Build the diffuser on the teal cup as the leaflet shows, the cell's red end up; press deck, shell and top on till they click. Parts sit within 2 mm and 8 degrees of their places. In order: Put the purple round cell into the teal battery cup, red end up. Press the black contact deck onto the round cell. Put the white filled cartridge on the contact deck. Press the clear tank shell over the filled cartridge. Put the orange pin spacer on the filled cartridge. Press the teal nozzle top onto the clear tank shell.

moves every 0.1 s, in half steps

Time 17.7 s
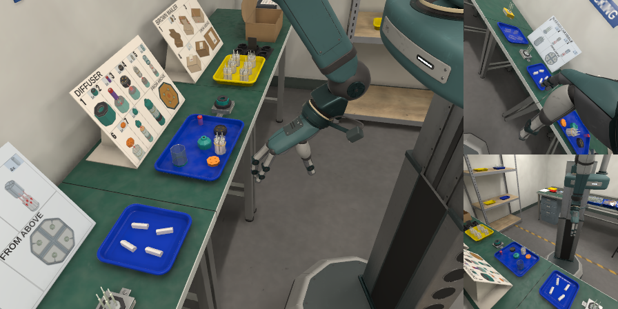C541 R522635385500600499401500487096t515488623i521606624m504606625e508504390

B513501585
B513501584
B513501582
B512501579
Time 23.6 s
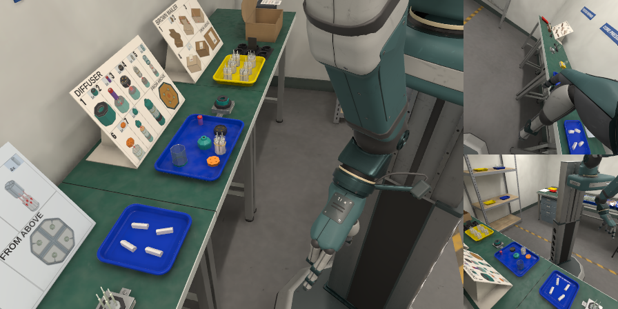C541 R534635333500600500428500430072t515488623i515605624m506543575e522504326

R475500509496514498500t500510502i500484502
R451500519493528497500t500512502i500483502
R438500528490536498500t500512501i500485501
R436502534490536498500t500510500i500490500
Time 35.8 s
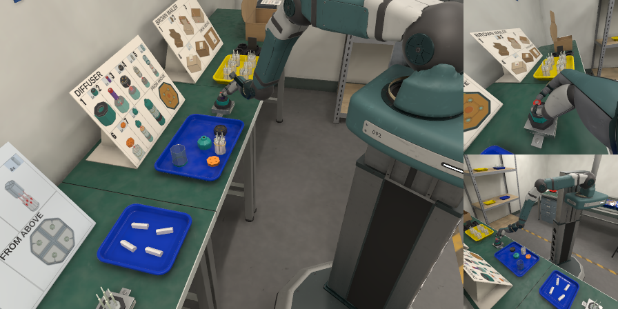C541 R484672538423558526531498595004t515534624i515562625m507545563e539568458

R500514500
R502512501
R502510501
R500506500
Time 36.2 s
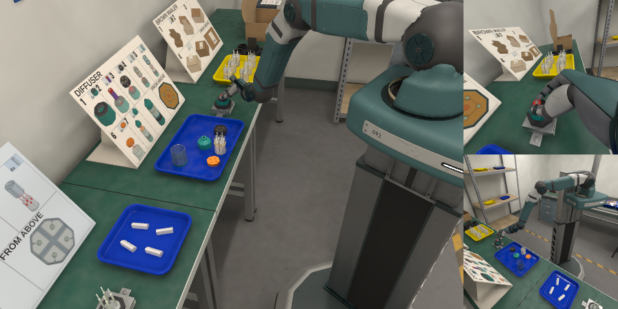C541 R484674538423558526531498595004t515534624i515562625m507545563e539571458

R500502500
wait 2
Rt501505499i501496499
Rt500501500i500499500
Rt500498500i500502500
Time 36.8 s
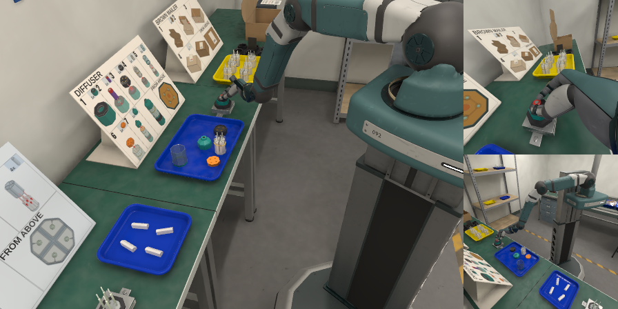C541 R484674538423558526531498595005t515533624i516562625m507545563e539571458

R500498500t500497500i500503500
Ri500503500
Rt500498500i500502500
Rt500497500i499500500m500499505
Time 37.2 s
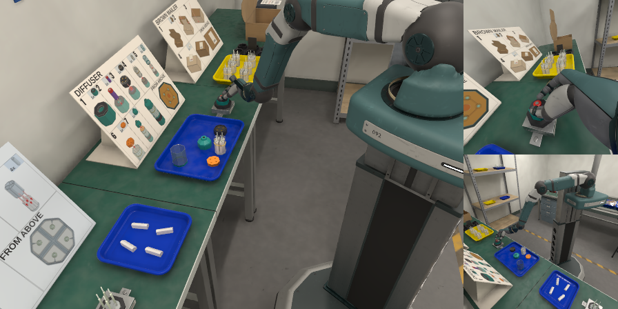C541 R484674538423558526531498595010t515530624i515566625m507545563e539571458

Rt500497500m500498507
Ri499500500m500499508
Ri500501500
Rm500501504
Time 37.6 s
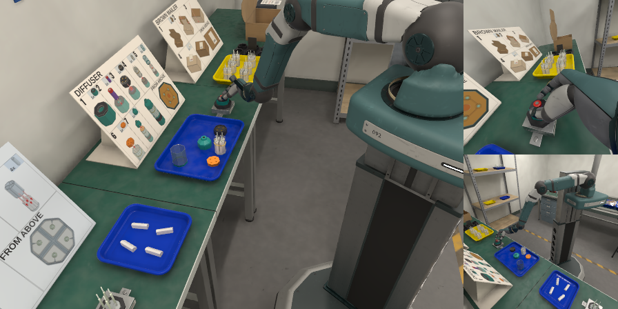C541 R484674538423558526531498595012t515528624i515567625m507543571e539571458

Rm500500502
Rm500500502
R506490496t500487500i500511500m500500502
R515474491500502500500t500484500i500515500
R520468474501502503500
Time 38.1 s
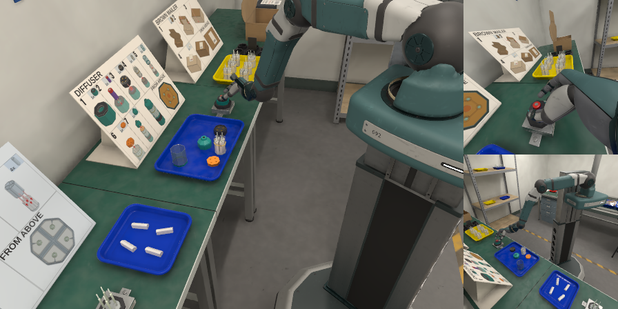C541 R485672538423558526531498595025t515519624i515575625m507543574e539567458

R518478447500500504500
R513492423500498504500
R506504407501496507500
R502514401501494507500
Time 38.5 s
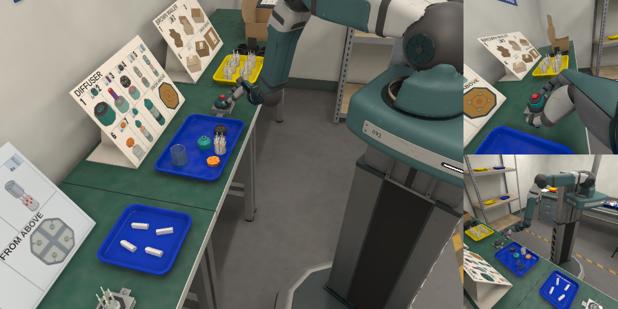C541 R488669523420555526530499595036t515512624i515582625m507543574e537560458

R500520400501494507500
R499526409501494507500
R497532419500494506500
R497536434500494506500
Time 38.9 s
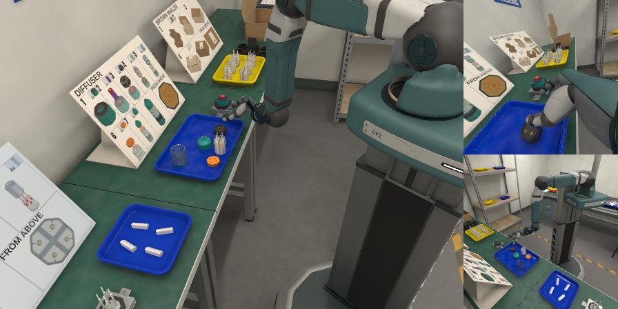C541 R489674504417551523526500597036t515512624i515582625m507543574e533563455

R497534455
R499526476500498504500
R498512488
hold
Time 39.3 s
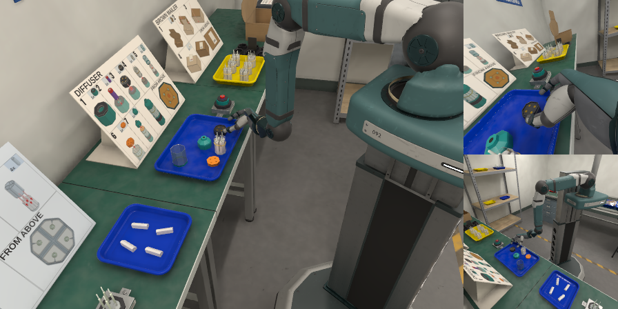C541 R488679498415548521524500597036t515512624i515582625m507543574e531569453

hold
hold
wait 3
R488514504500498500500
R475526507501496498500
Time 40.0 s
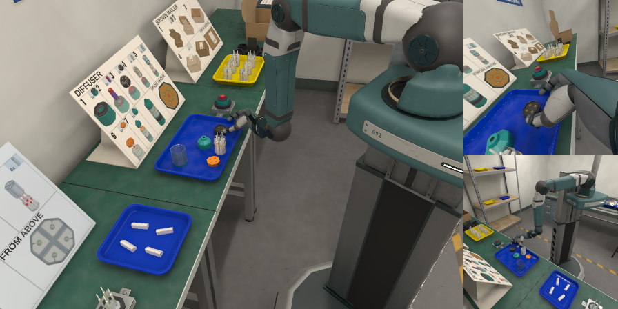C541 R487680498415548521524500597036t515512624i515582625m507543574e531570453

R471530507
R475524507500498500500t500506500i500495500
R486516503500498500500
R493508501i500495500
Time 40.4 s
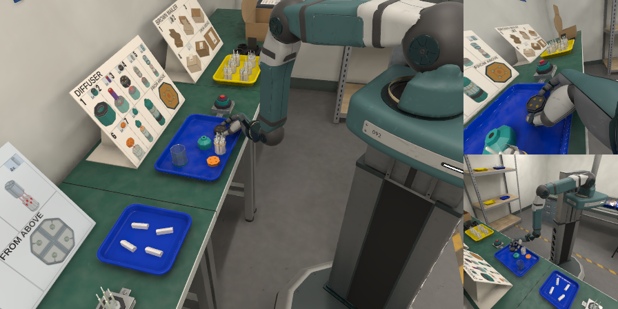C541 R482685499415548519522500598030t515515624i515578625m507543574e530575451

Rt500504500i500495500
Rt500503500i500495500
Rt500503500i500495500
Rt500502500i500498500
Rt501506499i501494499m500500498
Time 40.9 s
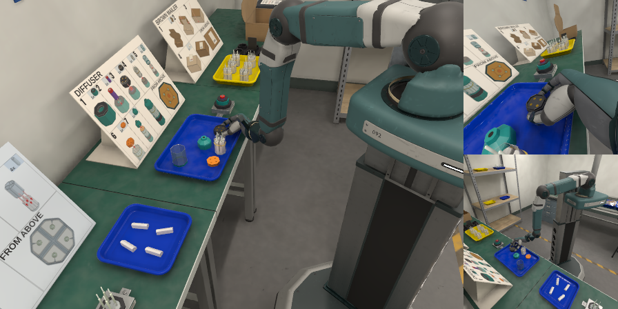C541 R482686500415549519521500598026t515517625i515574626m507543574e530576451

Rt501511498i501491498m500500497
R500496500m500500497
R498482504t500511498i501489498m500500497
R494466510m500500497
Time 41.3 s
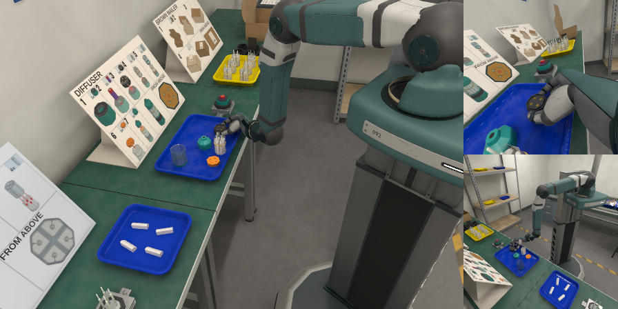C541 R482684500415549519521500598024t515519624i515574625m507543571e530574451

R483452525m500500497
R475442539t501510499m500500497
R472446547
R473456545500502500500m500500497
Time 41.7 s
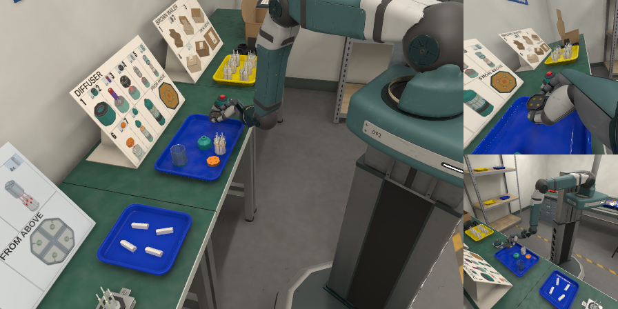C541 R477673507415549519522500598024t515519624i515573625m507544567e530565452

R483474530
Rm500500497
R499498502
hold
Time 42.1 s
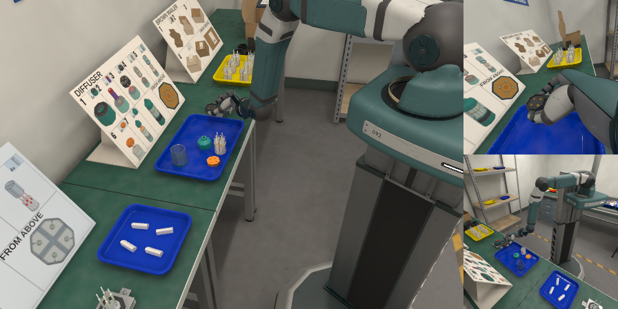C541 R475670511415549520522500598024t515519624i515573625m507544564e530563453

Rm500501499 B499500501
B490500506
B476500515
B464499522
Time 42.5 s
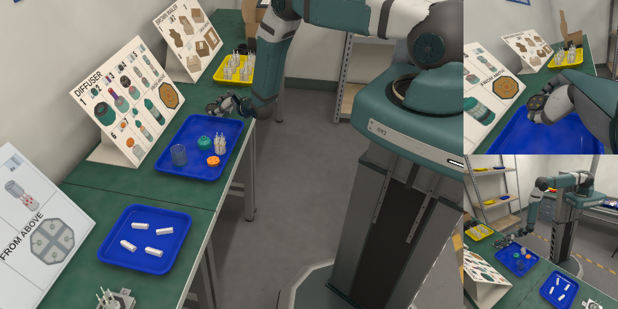C541 R476670512414549517519499598024t515519624i515573625m507544563e532563454

B461499523
R501500498500500500500 B469500517
R497500497 B485500508
hold
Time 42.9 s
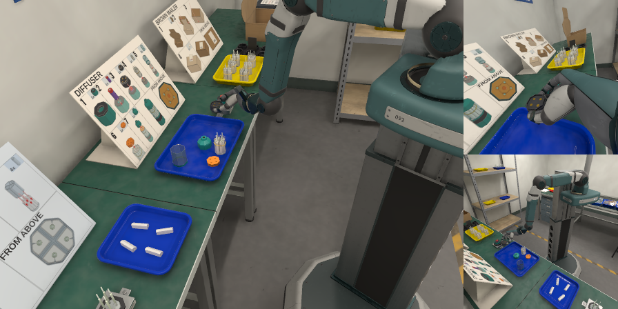C541 R479670515414548513515500599024t515519624i515573625m507544563e538563460

hold
hold
hold
hold
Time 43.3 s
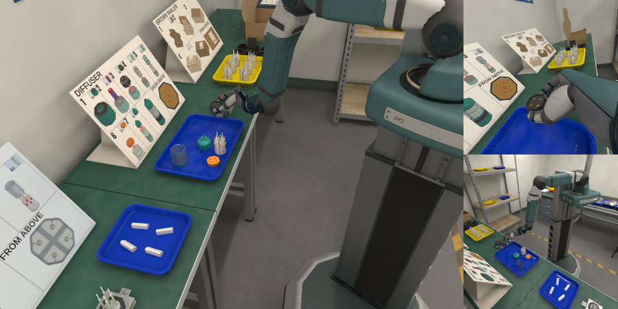C541 R479670515414549514515500599024t515520624i515573625m507544563e537563460

hold
R503494519500502500500
R508488542500506500500
R512484564500508500500
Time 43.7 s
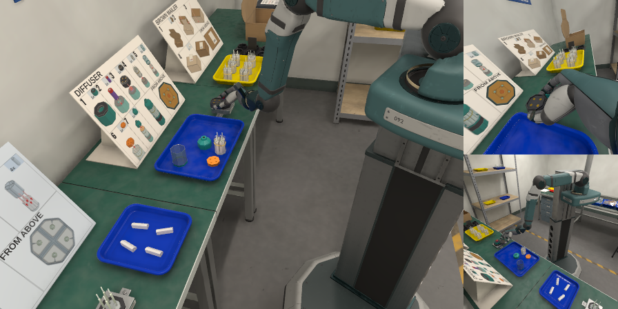C541 R480669520414549516518500598024t515520624i515573625m507544563e539563461

R517484574500510500500
R518488577500510500500
R518498572500510500500
R513510553
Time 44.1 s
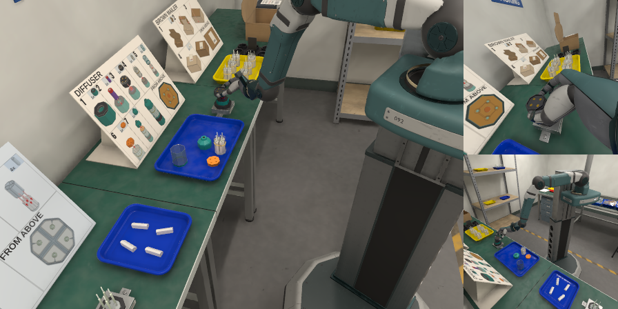C541 R483667536415548522525500597024t515520624i515573625m507544563e543564465

R510518532501504498500
R506514516
hold
hold
hold
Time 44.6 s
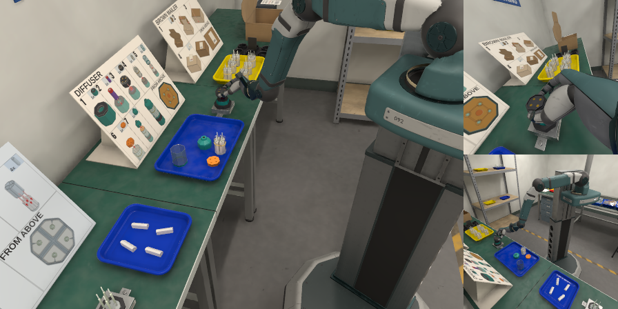C541 R484670538416549523526499597023t515520624i515572625m507544563e545568465

hold
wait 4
R501506503
R501512503
R501516503
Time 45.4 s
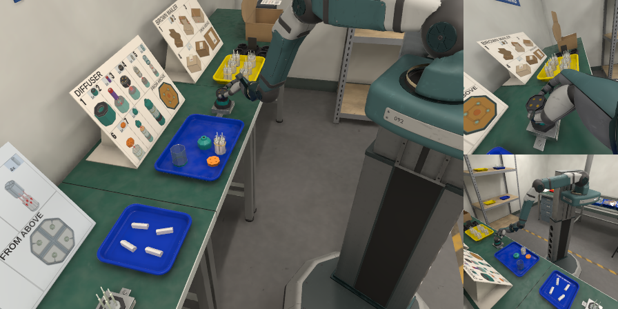C541 R484671539416549523526499597023t515520624i515572625m507544563e545570465

R500514500
R500512500
R500510500
R500508500
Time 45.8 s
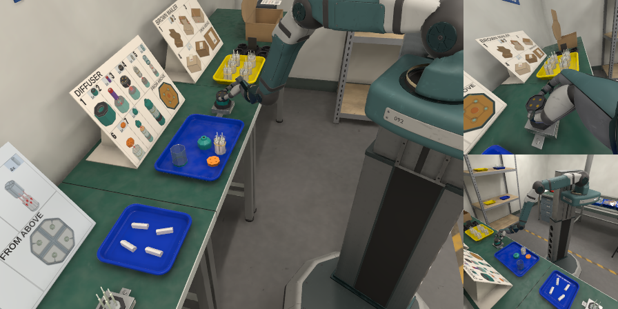C541 R484674539416549523526499597023t515520624i515572625m507544563e545573465

R500506500
R500506500
hold
R500504500
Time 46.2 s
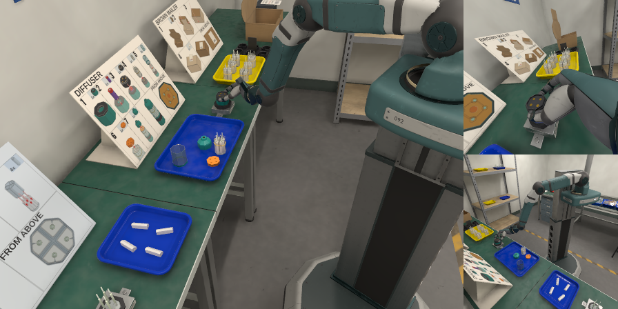C541 R484675539416549523526499597023t515520624i515572625m507544563e545574465

R500502500
hold
hold
R500504500t500520495i502482496m500500501
R501508498t502534489i504469490
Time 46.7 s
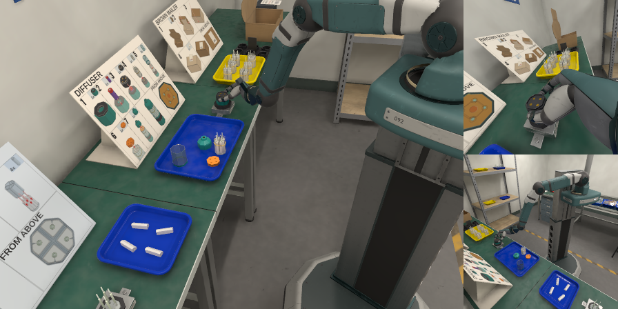C541 R484675539416549523526499597024t516519624i515573625m507544564e545574465

R501512498t503540485i506463486
R500516500t503541485i506462485m500500499
R503520499i507461485
R503522499t501540485
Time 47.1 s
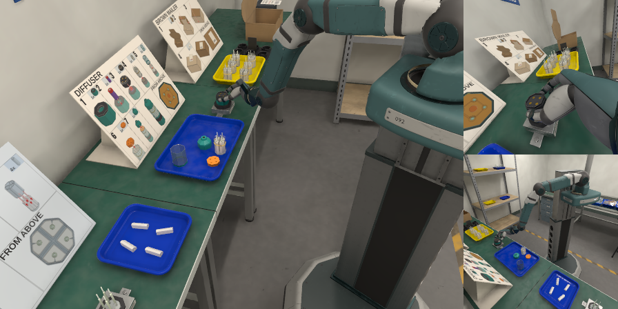C541 R484676539415548523526498597023t519520624i516572625m507544563e545576465

R500522500t499540484
R500524500t501540485i505462484m500501500
hold
hold
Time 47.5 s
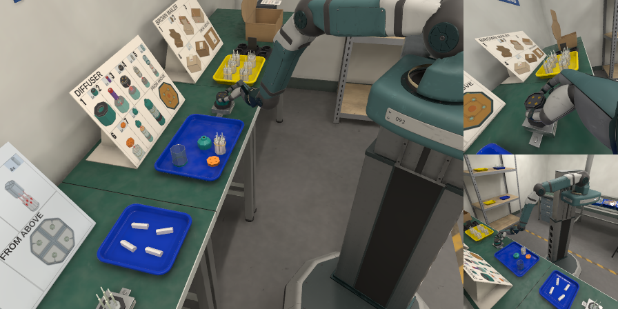C541 R484676539415548524526498597024t520520625i517572625m507545563e546577464

hold
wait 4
R498512499t499528492i502474492
R498506499t499507499i500493499
R498502499496500498500t500498500i500501500
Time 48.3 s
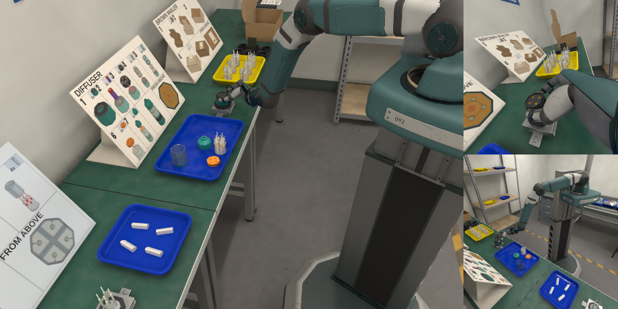C541 R484676539416548523526498597024t520520625i517573625m507545563e546576465

R498496499t500496500i500503500
R498494499t500492500i500506500m500500501
R500492500t498496500i499503500m500499504
R510482496499500497500t497494500i499507500m500499505
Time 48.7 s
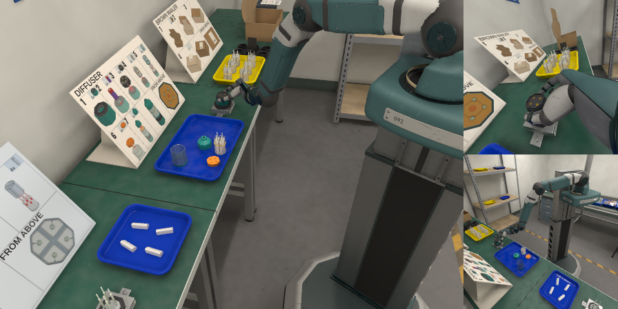C541 R484675539416549523526499597033t520513625i517578625m507545564e545574465

R520466489t497497500i499504500m500500506
R529456471498500495500t497498500i499503500m500500506
R533456451499498493500t498502500i499500500m499499506
R531470431497496492500t498506500i499495500
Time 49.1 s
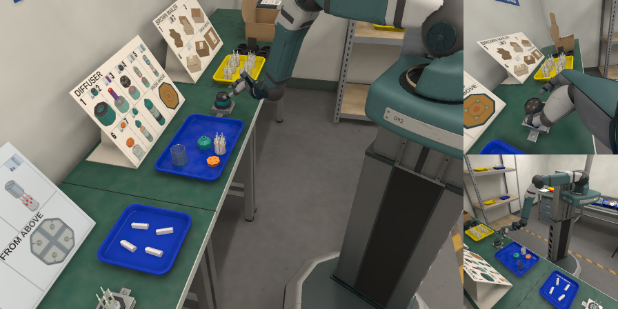C541 R490667533418552522526499597037t516511625i516582625m506544572e545561466

R525490419497494492500t499505500i499496500
R515506422499492493500i500497500
R508514434499492493500t500499500
R501510461t500501500
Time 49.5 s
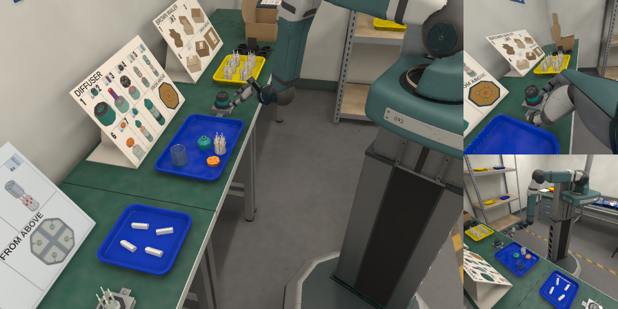C541 R494667518420557517521500598030t515515625i515578625m506543574e544554464

R498504484
R497502497t500501500
hold
hold
hold
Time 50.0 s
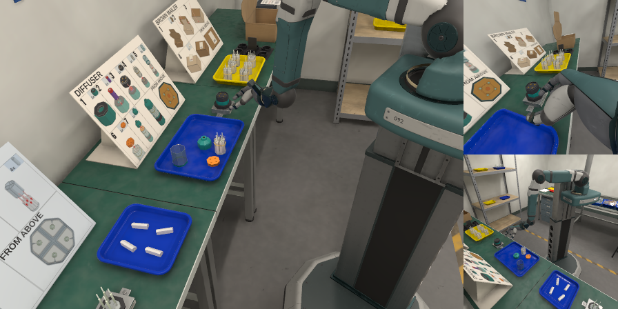C541 R494668516420557516520500598030t515516625i515578625m506543574e543554464

R506492481500498500500
R512486462
R514482452500496500500
R511484453
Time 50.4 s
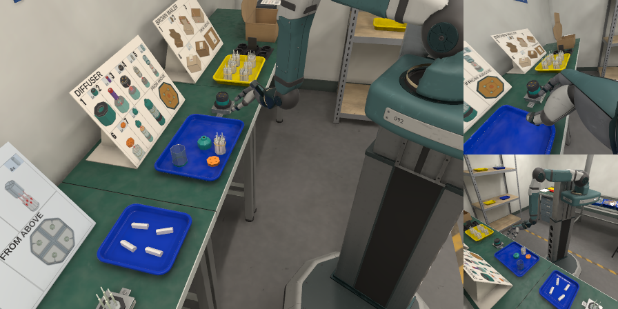C541 R496666509420558515519500598030t515516625i515578625m506543574e542551463

R507490468
hold
hold
R498500499500500500500
hold
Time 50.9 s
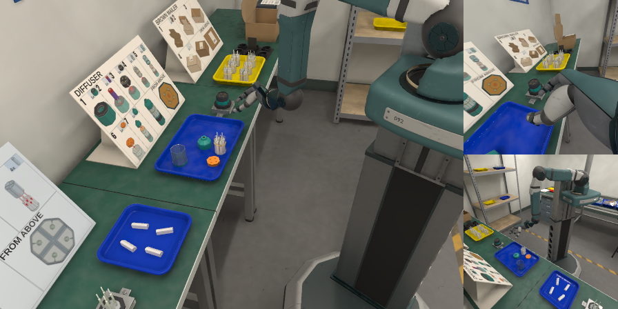C541 R497664505419557514518500598030t515516625i515578625m506543574e542549462

hold
B504500502
B517500509
B532500517
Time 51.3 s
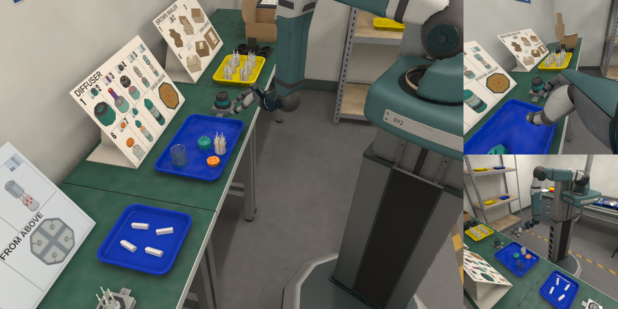C541 R493664501419557513516501599030t515516625i515578625m506543574e539549460

B541501522
B540501522
B529500515
hold
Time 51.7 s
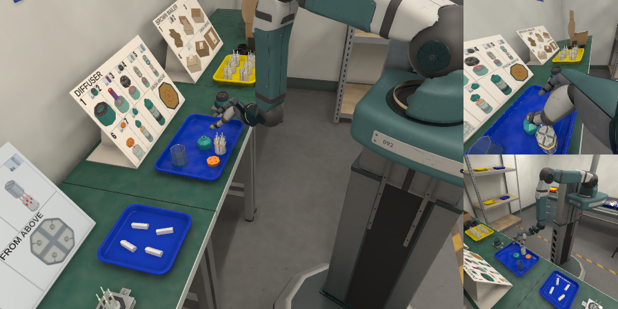C541 R478664483419558509511500599030t515516625i515578625m506543574e526549444

hold
hold
hold
hold
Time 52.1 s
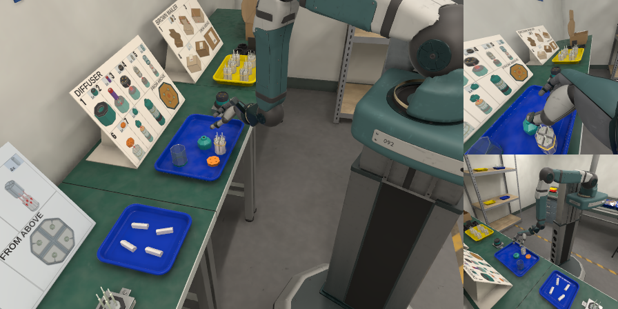C541 R479664484419557509511500599030t515516625i515578625m506543574e526549444

hold
hold
R514500486
R527498472
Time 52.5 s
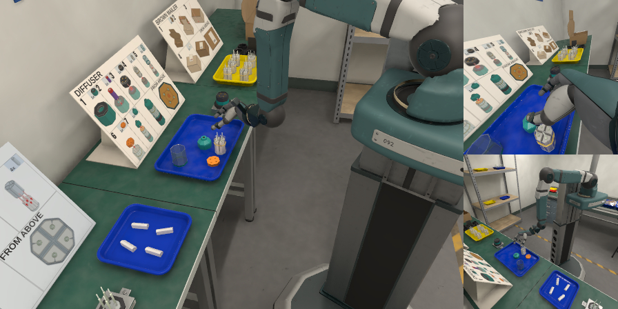C541 R480664482419558509511500599030t515516625i515578625m506543574e526549444

R538500462
R541506459
R535514463
R522518474
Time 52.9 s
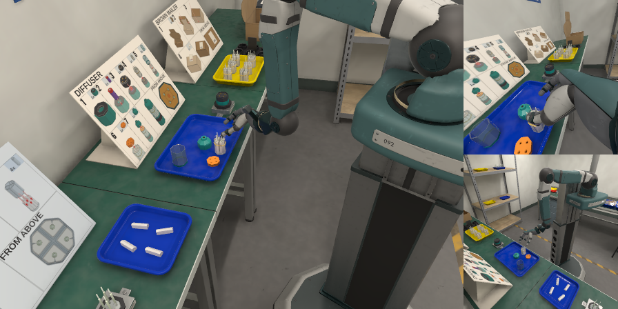C541 R488666474419558509511500599030t515516625i515578625m506543574e526549444

R510512487
R504504495
hold
hold
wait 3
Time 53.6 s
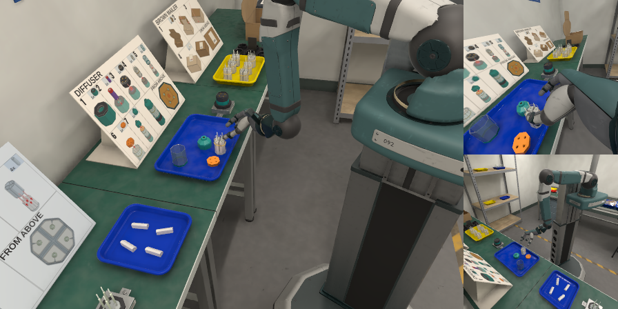C541 R489667473419558509511500599030t515516625i515578625m506543574e526551444

R488520502
R475538503500498500500
R471542503500496500500
R475534503t500505500i500495500
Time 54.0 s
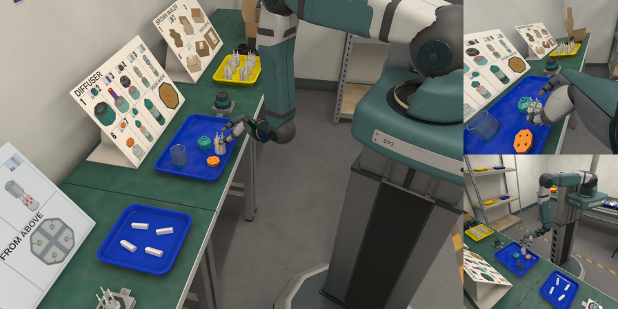C541 R485673474418557507509500600030t515516625i515578625m506543574e524557443

R486522503500498500500
Rt500505500i500495500
Rt500505500i500495500
R500500500t500505500i500495500
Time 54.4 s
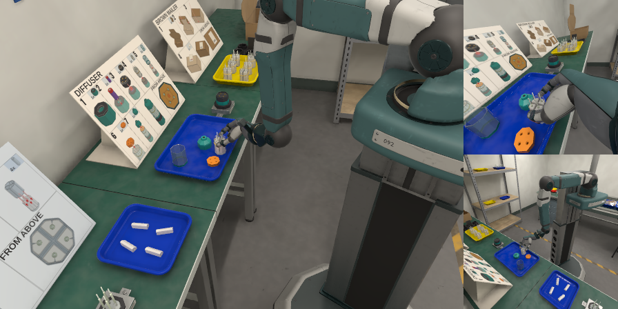C541 R483676474418557507508500600022t515521625i516573625m506543574e524560443

Rt500505500i500495500
Rt500501499i500499499
Rt500505499i500495499m500500499
Rt500509498i501491498m501500497
R500498500t500511498i501489498
